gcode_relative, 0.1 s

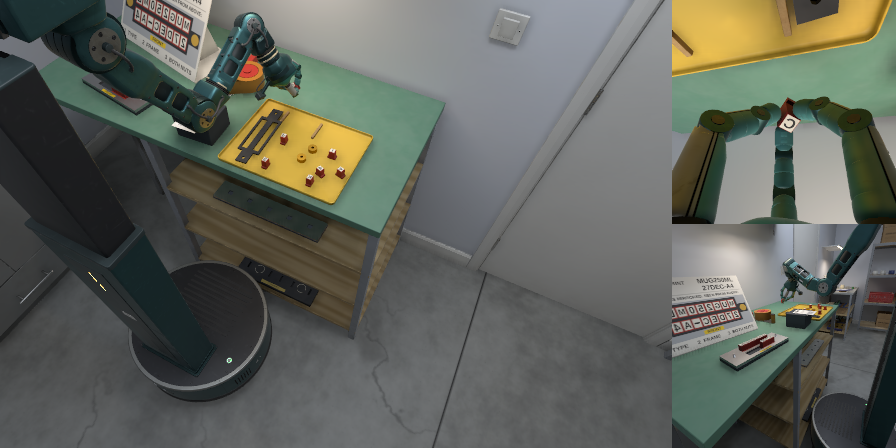R 577 -124 998, 54 -10 -84, 58 76 29, 15, tips 0 -12 151, 16 10 152, -14 8 152. Base. Camera -354 -683 1836, 52 21 -82, 44 -90 5

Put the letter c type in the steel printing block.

G91 G1 X-1.6 Y28.4 Z2.5 A3.9 B-5.7 C-4.3 S0.5
